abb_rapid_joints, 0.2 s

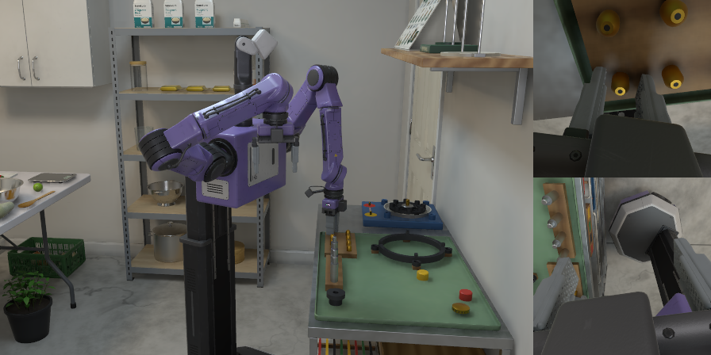R joints 152 73 67 120 65 146 -135, 346 -295 359, 0 0 -100, -81 -59 0, 94. L joints 148 -5 21 135 -22 -17 55, 330 138 38, 0 0 -100, 8 -100 0, 31. Torso joints 758. Base. Camera 1060 -1536 705, -50 83 -25, 86 51 0
T_ROB_R: MoveAbsJ [151.6,72.7,67.0,120.2,65.2,146.5,-134.5], vmax, fine, tool0;
T_ROB_R: g_MoveTo 94.0;
T_ROB_L: MoveAbsJ [148.5,-5.4,20.9,135.4,-22.3,-17.0,55.0], vmax, fine, tool0;
T_ROB_L: g_MoveTo 31.0;
Set_torso [757.6];
Set_base [0.0,0.0,0.0];

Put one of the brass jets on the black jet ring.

T_ROB_L: MoveAbsJ [147.9,-5.8,20.6,135.4,-22.6,-16.1,54.8], vmax, fine, tool0;
